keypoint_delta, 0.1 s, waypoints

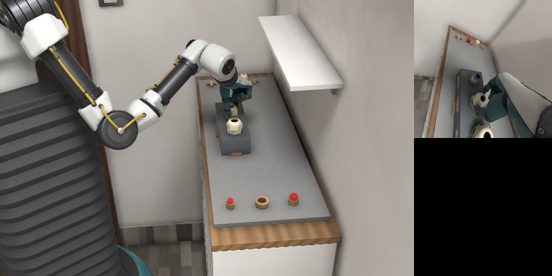R 50 694 1240, 1 100 0, 47 0 88, 17, tips 15 25 124, 15 70 126, 7 43 74, -10 40 66, -21 39 60. Base. Camera 796, -2 54 84, 100 3 0

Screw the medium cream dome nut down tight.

R500500500498501523499500477t501516496i502481495m500500497r500500497l501500497 B500500500
